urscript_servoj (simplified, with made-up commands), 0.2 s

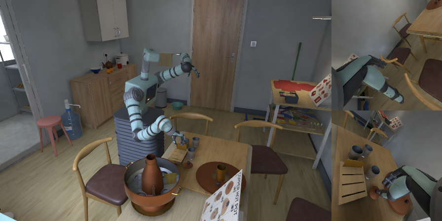R joints 35 38 29 94 105 -133 10, 513 -419 922, 3 0 -100, 78 63 3, 16, tips 13 25 104, 18 54 106, 3 54 106. L joints 125 16 88 123 36 145 9, 350 446 1128, 0 0 -100, -100 9 0, 81, tips 13 10 103, 18 -89 104, 3 -90 105. Torso joints 206. Base. Camera 876 -1447 1658, -36 83 -42, 92 39 -1
right: servoj([0.6148, 0.6575, 0.5043, 1.6428, 1.8397, -2.3225, 0.1685])
right: rq_move(204)
right: set_thumb([0.013, 0.025, 0.104])
right: set_index([0.018, 0.054, 0.106])
right: set_middle([0.003, 0.054, 0.106])
left: servoj([2.1838, 0.2795, 1.5367, 2.1449, 0.6198, 2.5223, 0.1518])
left: rq_move(0)
left: set_thumb([0.013, 0.010, 0.103])
left: set_index([0.018, -0.089, 0.104])
left: set_middle([0.003, -0.090, 0.105])
set_torso([0.206])
set_base([0.000, 0.000, 0.0000])

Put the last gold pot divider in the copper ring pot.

right: servoj([0.6233, 0.6651, 0.4073, 1.6273, 2.0279, -2.3876, 0.1000])
right: rq_move(203)
left: servoj([2.1860, 0.2802, 1.5357, 2.1438, 0.6180, 2.5224, 0.1524])
set_base([0.000, 0.000, 0.0001])
